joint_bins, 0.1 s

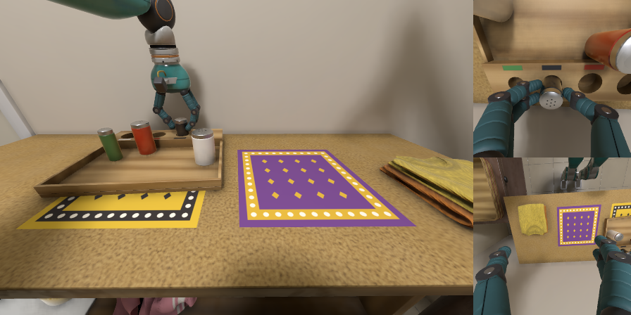R joints 119 80 -67 96 -62 115 140, 412 -284 1224, 0 0 -100, 0 100 0, 126, tips 0 -75 146, 12 74 147, -12 74 147. L joints 96 41 -80 61 89 -78 -49, 633 157 913, 13 0 -99, 0 100 0, 32, tips 0 25 145, 12 -23 146, -12 -24 147. Torso joints 466. Base. Head 0 29. Camera 199 0 1042, 88 0 -48, 0 -100 0

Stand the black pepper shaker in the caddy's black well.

128 128 128 128 128 128 128 255 128 128 128 128 128 128 128 128 128 131 132 129 141 128 124 137 112 128 135 128 128 121 128 128 122 128 128 128 128 128 128 128
